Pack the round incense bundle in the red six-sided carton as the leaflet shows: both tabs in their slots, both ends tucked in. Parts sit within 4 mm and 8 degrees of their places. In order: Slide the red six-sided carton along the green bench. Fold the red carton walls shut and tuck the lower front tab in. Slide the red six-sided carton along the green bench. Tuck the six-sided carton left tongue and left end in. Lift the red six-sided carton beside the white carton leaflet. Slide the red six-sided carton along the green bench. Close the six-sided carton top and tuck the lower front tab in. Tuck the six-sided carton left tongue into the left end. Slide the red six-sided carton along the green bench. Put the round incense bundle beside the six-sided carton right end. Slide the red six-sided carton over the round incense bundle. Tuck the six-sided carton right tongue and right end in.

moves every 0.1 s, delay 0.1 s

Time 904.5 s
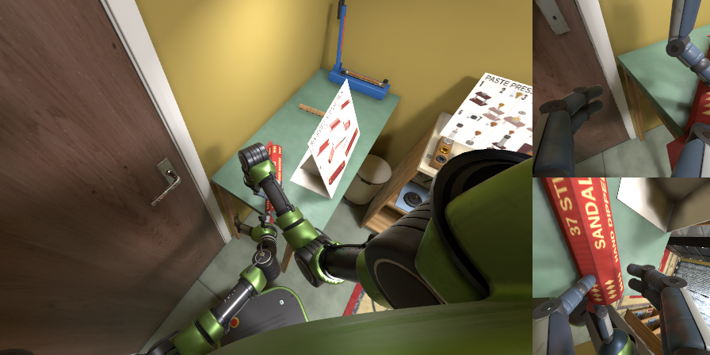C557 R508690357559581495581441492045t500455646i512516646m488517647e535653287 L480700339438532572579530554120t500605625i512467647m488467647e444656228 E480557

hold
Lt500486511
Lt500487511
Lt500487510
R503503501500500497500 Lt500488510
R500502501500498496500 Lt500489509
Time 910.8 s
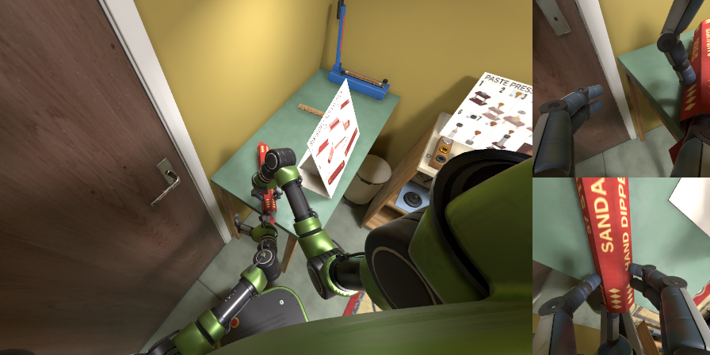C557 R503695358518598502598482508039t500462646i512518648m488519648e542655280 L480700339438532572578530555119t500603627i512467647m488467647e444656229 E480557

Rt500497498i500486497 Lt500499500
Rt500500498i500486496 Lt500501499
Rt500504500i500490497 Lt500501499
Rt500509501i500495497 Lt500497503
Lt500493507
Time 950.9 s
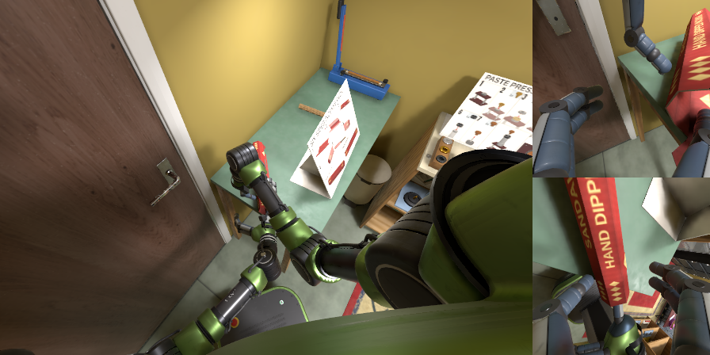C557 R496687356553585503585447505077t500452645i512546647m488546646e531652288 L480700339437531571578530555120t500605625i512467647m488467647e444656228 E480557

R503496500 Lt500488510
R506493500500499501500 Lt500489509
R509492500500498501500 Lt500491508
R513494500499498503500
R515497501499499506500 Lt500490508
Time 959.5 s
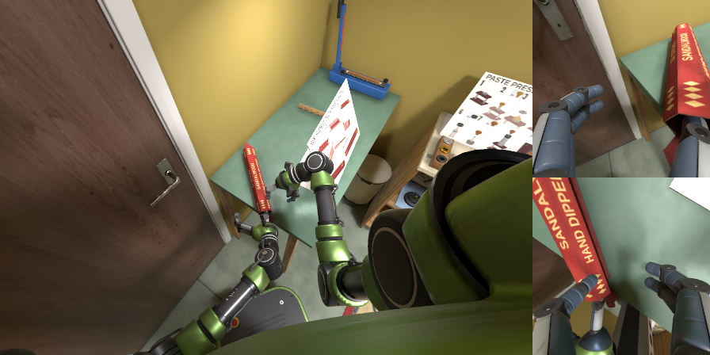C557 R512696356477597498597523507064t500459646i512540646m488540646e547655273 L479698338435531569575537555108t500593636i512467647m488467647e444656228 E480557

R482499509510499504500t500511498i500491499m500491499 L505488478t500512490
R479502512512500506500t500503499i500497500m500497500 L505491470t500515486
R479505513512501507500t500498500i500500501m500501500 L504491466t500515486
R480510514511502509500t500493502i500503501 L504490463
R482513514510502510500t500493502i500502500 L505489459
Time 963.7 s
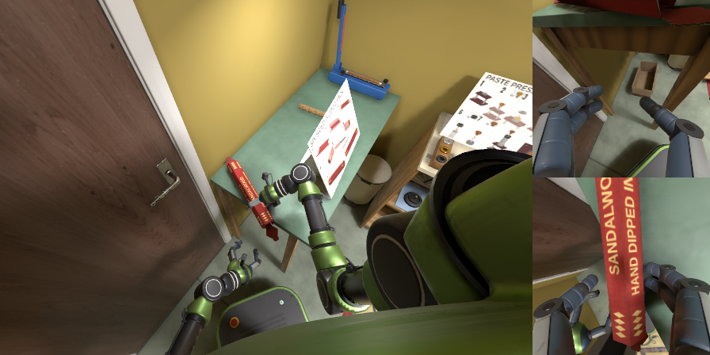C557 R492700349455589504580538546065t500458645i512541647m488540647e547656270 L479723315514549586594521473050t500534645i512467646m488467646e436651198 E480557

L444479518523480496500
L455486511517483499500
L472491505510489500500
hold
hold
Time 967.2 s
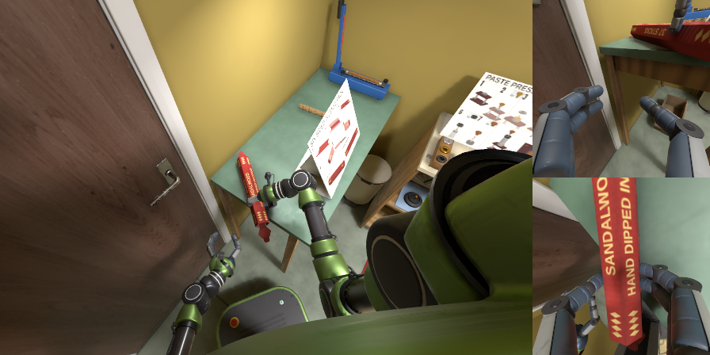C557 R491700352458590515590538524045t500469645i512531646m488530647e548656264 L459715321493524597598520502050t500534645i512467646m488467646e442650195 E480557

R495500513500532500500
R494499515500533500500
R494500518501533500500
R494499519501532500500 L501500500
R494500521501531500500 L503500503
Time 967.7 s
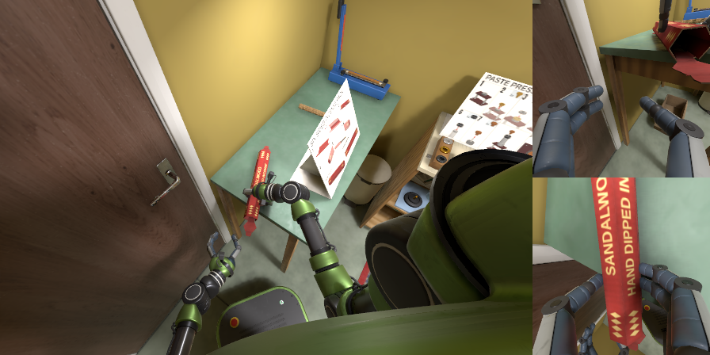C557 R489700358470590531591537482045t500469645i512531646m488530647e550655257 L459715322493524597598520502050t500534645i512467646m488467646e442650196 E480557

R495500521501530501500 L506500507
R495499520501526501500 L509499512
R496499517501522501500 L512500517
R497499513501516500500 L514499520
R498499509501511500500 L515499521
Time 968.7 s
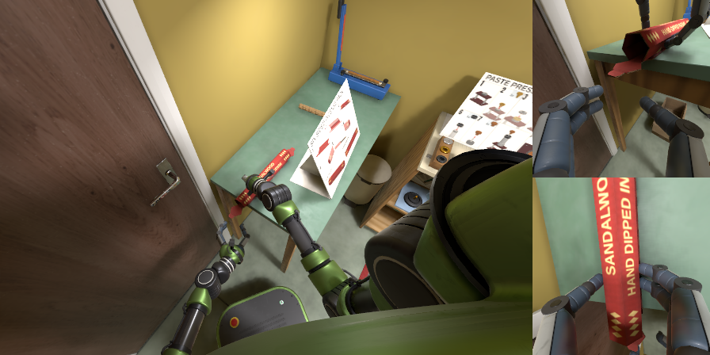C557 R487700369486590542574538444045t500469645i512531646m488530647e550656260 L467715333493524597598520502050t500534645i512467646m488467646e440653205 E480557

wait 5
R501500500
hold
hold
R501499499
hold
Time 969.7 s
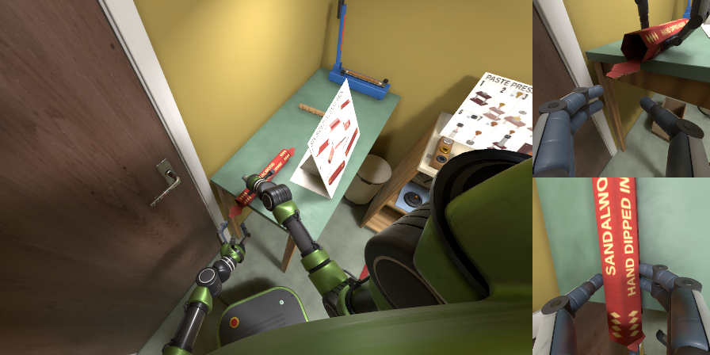C557 R487700369487590542574538444045t500469645i512531646m488530647e550656260 L467715333493524597598520502050t500534645i512467646m488467646e440653206 E480557

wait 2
L504500502
L507501504
L509500506
L508500507
L506498505
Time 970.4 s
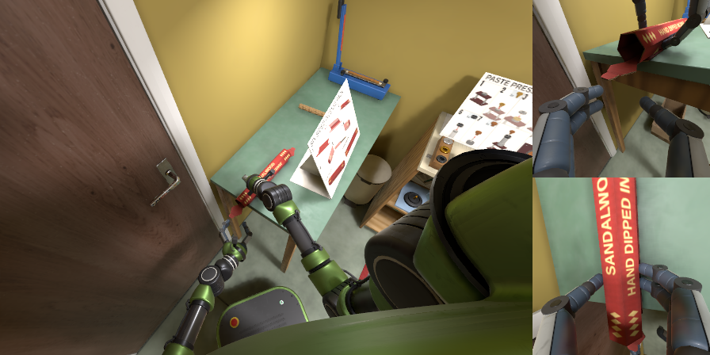C557 R487700369487590542574538444045t500469645i512531646m488530647e551656260 L469715335493524597598520502050t500534645i512467646m488467646e440654208 E480557

Rt500508498m500494499 L503498503
L502496501
L501494501
L501493500
L500492499
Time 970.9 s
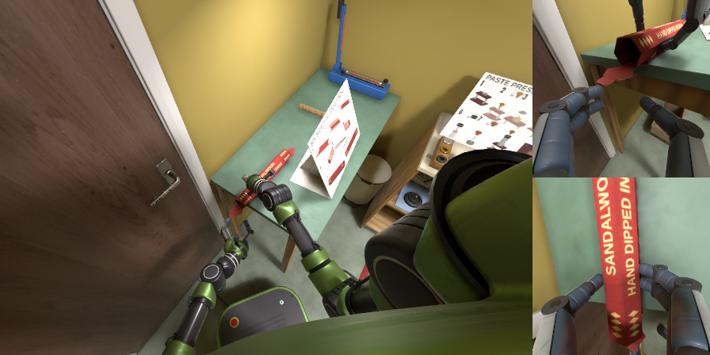C557 R487700369487590542574538444045t500469645i512531646m488530647e550656260 L470714336493524597598520502050t500534645i512467646m488467646e439654209 E480557

L500492499
L500492499
L500492499
L500493499
L500495499
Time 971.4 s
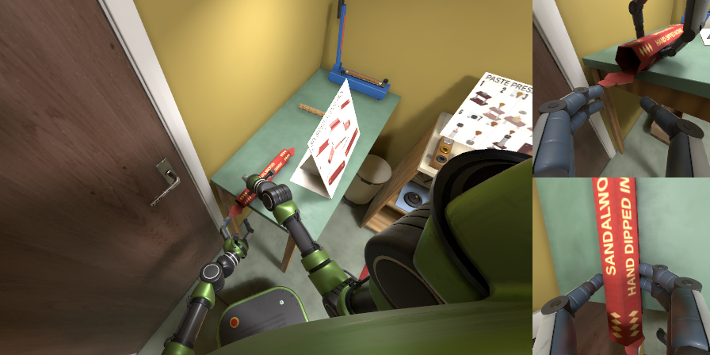C557 R487700369487590542574538444045t500469645i512531646m488530647e550656260 L470711336493524597598520502050t500534645i512467646m488467646e439654208 E480557

L501496499
hold
hold
hold
L500498500
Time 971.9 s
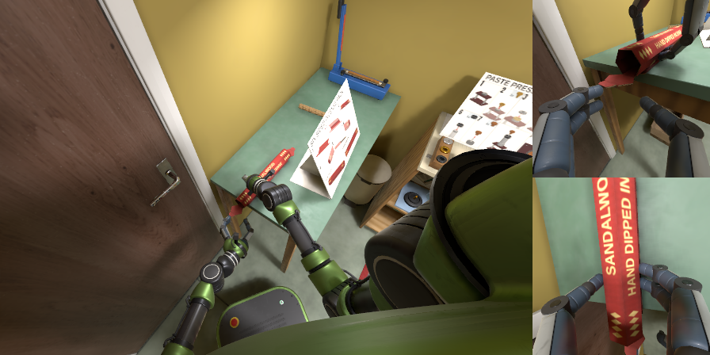C557 R487700369487590542574538444045t500469645i512531646m488530647e550656260 L470710336493524597598520502050t500534645i512467646m488467646e439654207 E480557

L500497500
L500496500
L500496499
L501497499
L501497500
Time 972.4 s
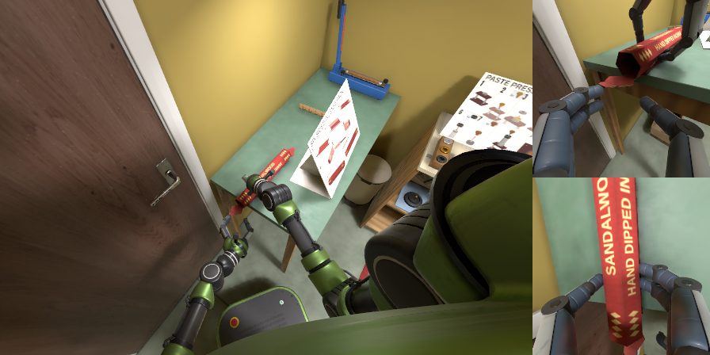C557 R487700369486590542574538444045t500469645i512531646m488530647e550656260 L470709336493524597598520502050t500534645i512467646m488467646e439653207 E480557

L502498501
L503499503500500501500
L503499503
L504500504499500501500
L504500504498500501500
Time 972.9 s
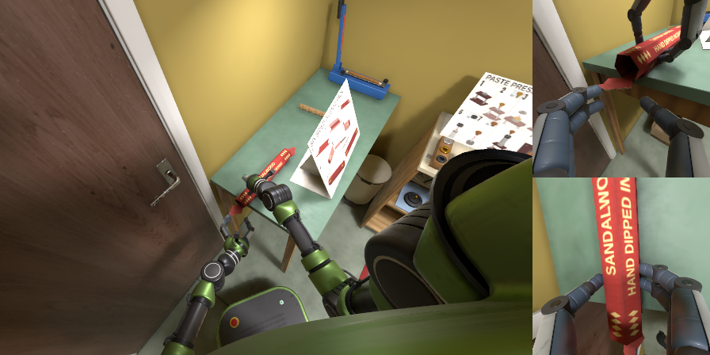C557 R487700369487589543574538444045t500469645i512531646m488530647e550656260 L471709337493524597598521502051t500534645i512465647m488467646e439654208 E480557

L504500505498500502500i500504500
L504500506i500505500
L504500505i500504500
L505500505i500503500
L505500504i500503500
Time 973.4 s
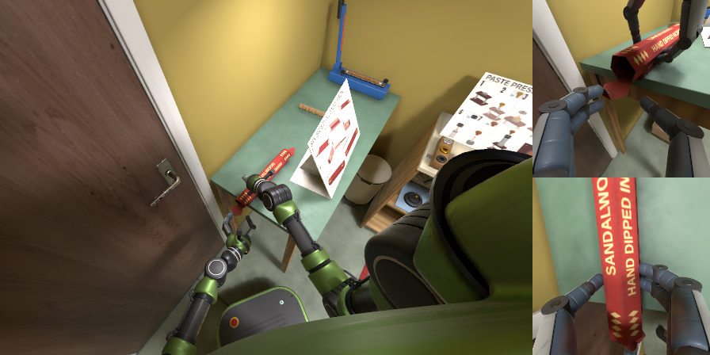C557 R487700369487590542574538444045t500469645i512531646m488530647e550656260 L473709339492526596597522502050t500534645i512467647m488467646e439654210 E480557

L504500504i500502500
L503500503
L503500503
L503499502
hold
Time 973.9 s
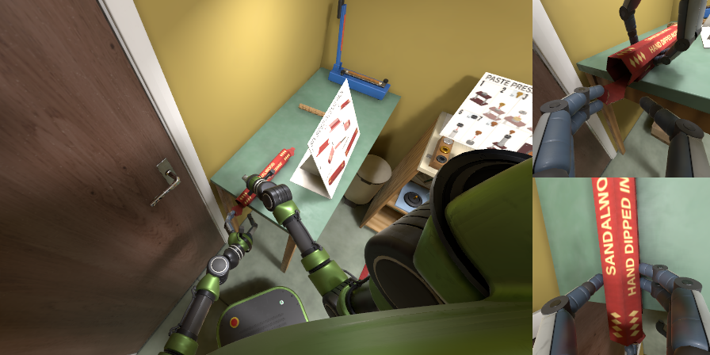C557 R487700369487590542574538444045t500469645i512531646m488530647e550656260 L474709341492526596597522502049t500534645i512468647m488467646e439654212 E480557

Li500501500
Li500500499
Li500499500
hold
Lm500501500
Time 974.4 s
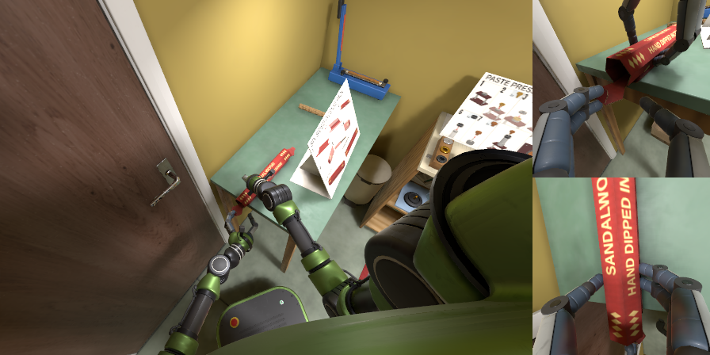C557 R487700369487590542574538444045t500469645i512531646m488530647e550656260 L474709342492526596597522502050t500534645i512468646m488466647e439654212 E480557

hold
hold
L500498500
L501496501499500500500
L502493501498500501500
L502491501497500502500m500502500
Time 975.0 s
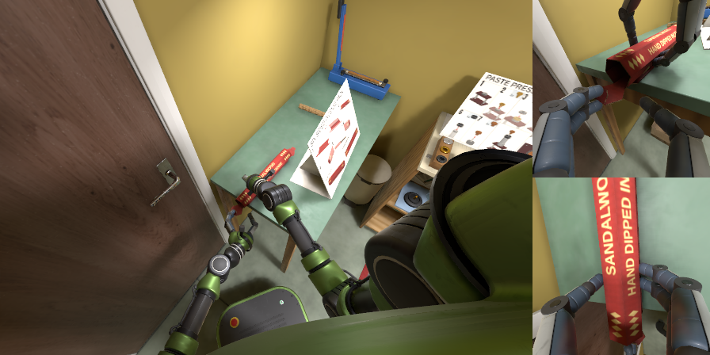C557 R487700369487590542574538444045t500469645i512531646m488530647e550656260 L475708342492527596597522502050t500534645i512467647m488466647e439654212 E480557

L502491502497500503500
L502491502496500503500
L503492503496501503500
L504492503496501503500
L504492504496500504500
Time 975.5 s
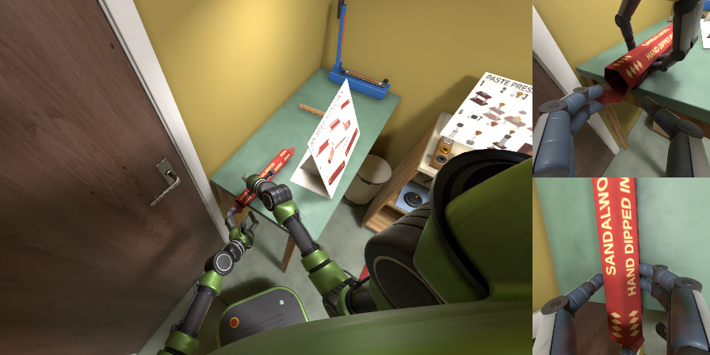C557 R487700369487590542574538444045t500469645i512531646m488530647e550656260 L475705343492531595597526500050t500534645i512467647m488468647e439654212 E480557

L504492504495500504500
L504493505
L504493506497500502500
L505495506m500500501
L505495505
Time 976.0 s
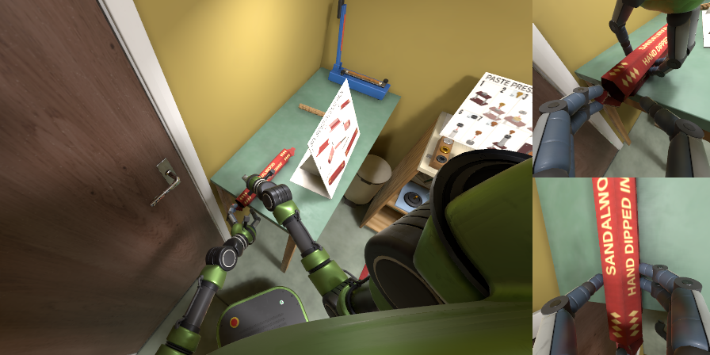C557 R487700369487590542574538444045t500469645i512531646m488530647e550656260 L477702345490536593595530498050t500534645i512467647m488468647e439655214 E480557

L505496504
L504496503501500499500m500500499
Lm500500499
L501499501
hold
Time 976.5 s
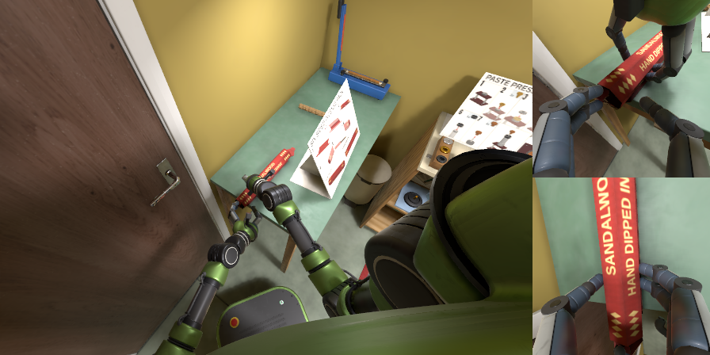C557 R487700369487590542574538444045t500469645i512531646m488530647e550656260 L479701347490536593596530498050t500534645i512467647m488467647e440655216 E480557

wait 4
Lm500501500
hold
hold
L500498499501500500500
L501498500
L502496501503500498500
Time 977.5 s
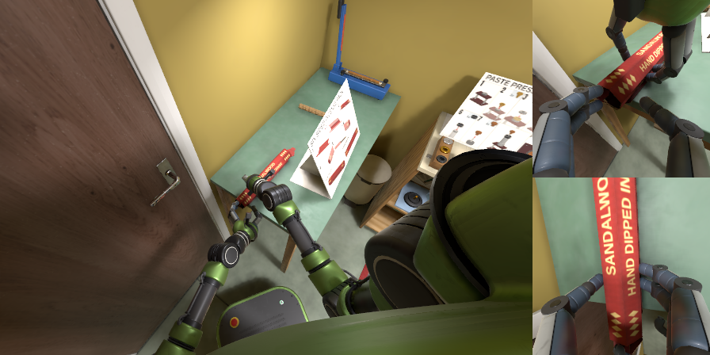C557 R487700369487590542574538444045t500469645i512531646m488530647e550656260 L478701347490535593596530499050t500534645i512467647m488467647e440655216 E480557

L502495502504500497500
L502495502505500496500
R500500499 L502494503504500497500
L503495503504500498500
L503495504503500498500
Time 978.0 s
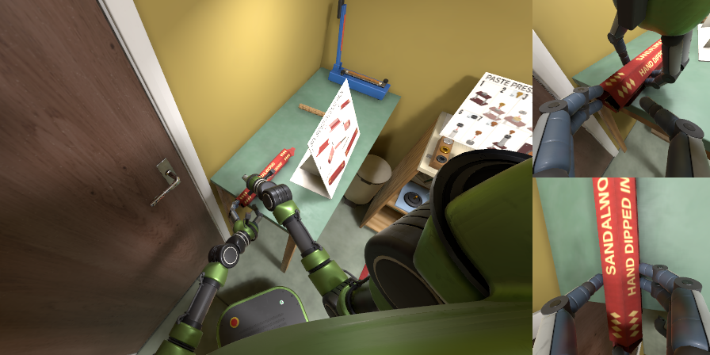C557 R487700369486590542574538444045t500469645i512531646m488530647e550656260 L479699348492531595597526500050t500534645i512467647m488467647e440655216 E480557

L503498502
hold
L502498500
Lm500502500
hold
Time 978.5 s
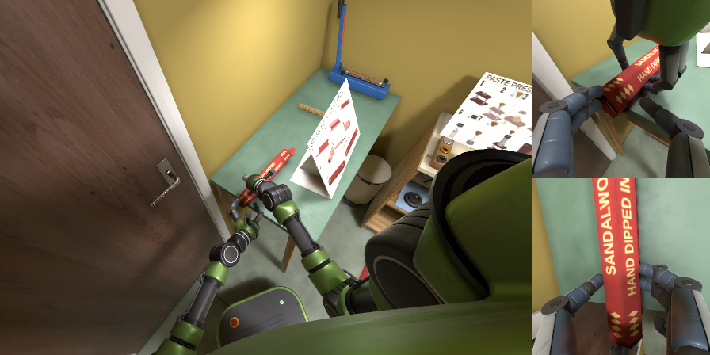C557 R487700369487589543574538444045t500469645i512531646m488530647e550656260 L480699349492529595597524501051t500534645i512467647m488466647e440655217 E480557

Lm500503500
hold
hold
Lm500504499
hold
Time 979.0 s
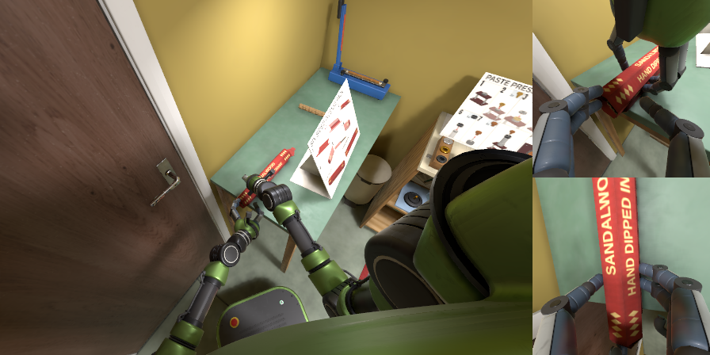C557 R487700369487590542574538444045t500469645i512531646m488530647e550656260 L480698349492529595597524501051t500534645i512467647m488466647e440655217 E480557

L499499498
L497498496
L496497494m500504500
L495497492
L494497491m500499500
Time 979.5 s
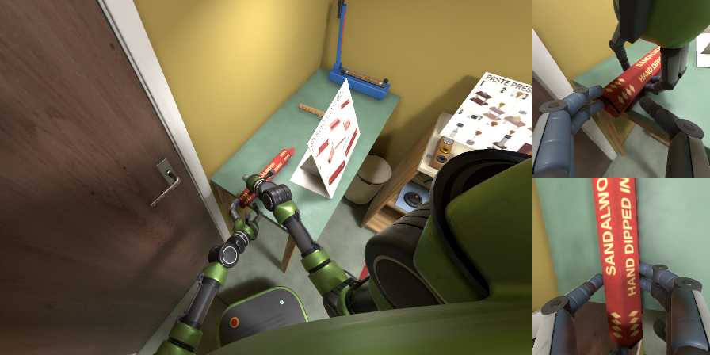C557 R487700369486590542574538444045t500469645i512531646m488530647e550656260 L479698348492529595597524501049t500534645i512467647m488469646e440655216 E480557

L495497492m500497500
hold
L498498497
hold
hold
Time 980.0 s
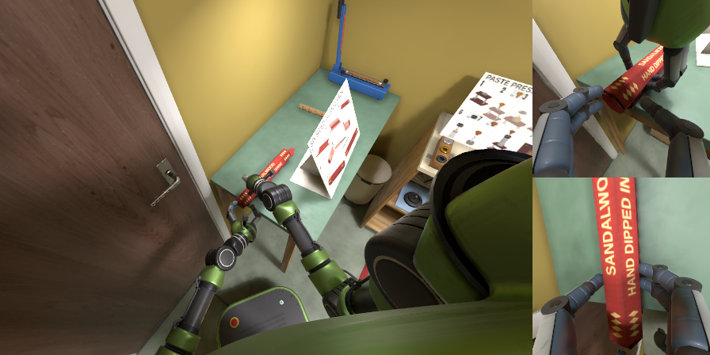C557 R487700369486590542574538444045t500469645i512531646m488530647e550656260 L478697346492529595597524501050t500534645i512467647m488467646e439655213 E480557

hold
L500502504
L500504508
L500505510
L500505510
L500506506
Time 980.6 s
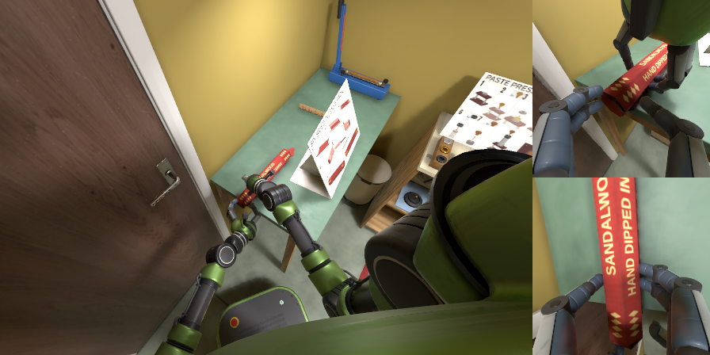C557 R487700369487590542574538444045t500469645i512531646m488530647e550656260 L477698348492529595597524501050t500534645i512467647m488467646e440655215 E480557

L501505503
L500505500
hold
L500501499
hold
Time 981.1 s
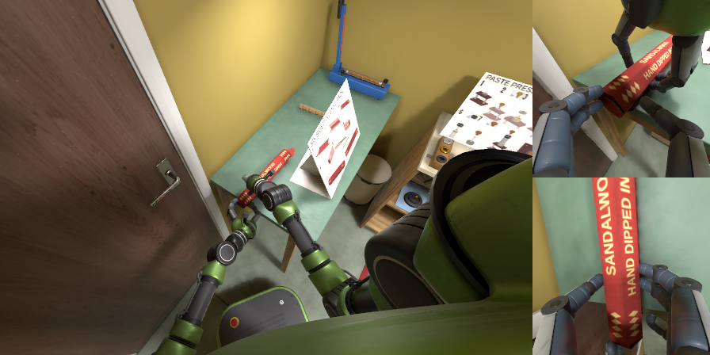C557 R487700369486590542574538444045t500469645i512531646m488530647e550656260 L477700350492529595597524501050t500534645i512467647m488467646e441655217 E480557

hold
L499500498
L499500497
L498500497
L499500497
hold
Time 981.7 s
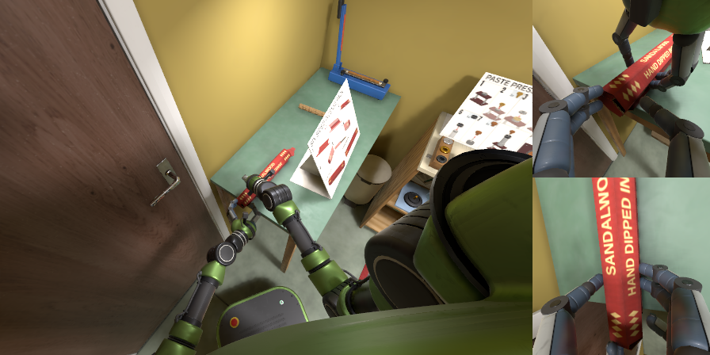C557 R487700369486590542574538444045t500469645i512531646m488530647e550656260 L477701349492529595597524501050t500534645i512467647m488467646e441655217 E480557

hold
hold
L499500498
L497500496
L496501494
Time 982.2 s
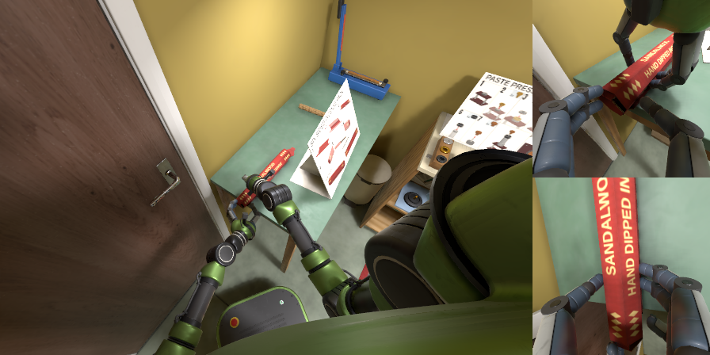C557 R487700369487590542574538444045t500469645i512531646m488530647e550656260 L477701349492529595597524501050t500534645i512467647m488467646e441655217 E480557

L495502493
L495503492
L495503492
L495502491500501500500
R501499501 L495499491500502499500
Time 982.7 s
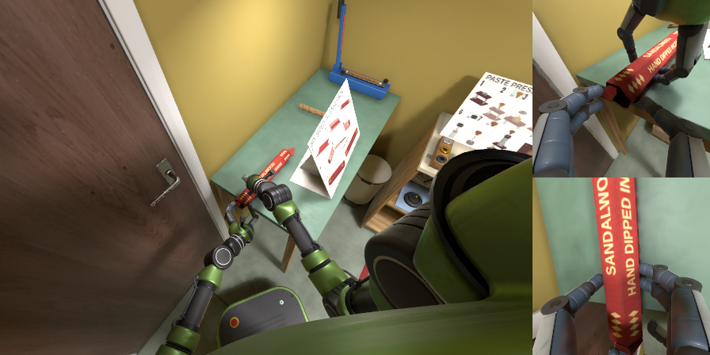C557 R487700369487590542574538444045t500469645i512531646m488530647e550656260 L475702347492529595597524501050t500534645i512467647m488467646e440655214 E480557

R504499504 L497494491499505498500
R507499507 L499489491498508497500
R510499511 L503483495497512496500
R513499515 L508480500496515496500
R516499519 L513478509496516496500
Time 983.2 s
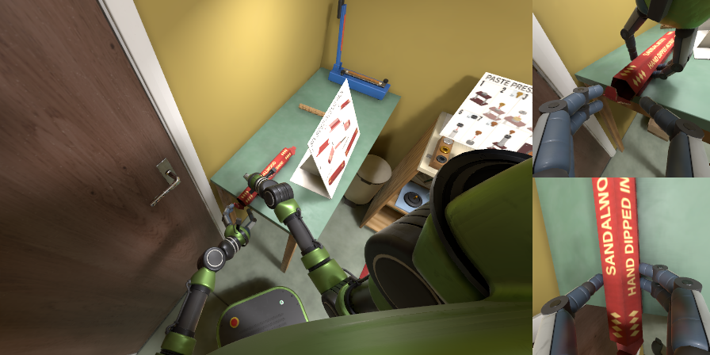C557 R489700371486590542574538444045t500469645i512531646m488530647e550656261 L474699343501531595597521492050t500534645i512467647m488467646e440654210 E480557

R517499521 L517479515495517496500
R517500521 L519483520495516495500
R516500520 L519488522496515495500
R514499517 L516492520497513496500
R511499512 L512495515497510497500
